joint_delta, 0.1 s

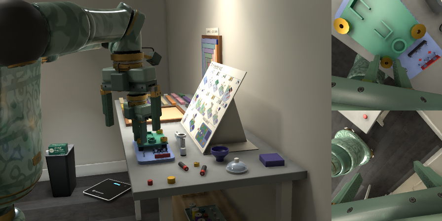R joints 112 43 -94 114 136 -110 43, 444 -173 216, 0 0 -100, 89 -46 0, 110. L joints 111 47 -124 119 105 -75 131, 422 223 57, 1 1 -100, 63 -78 0, 28. Torso joints 288. Base. Camera 532 -935 414, -2 97 -22, 100 0 -5

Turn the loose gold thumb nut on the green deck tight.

L503500498498506505548500
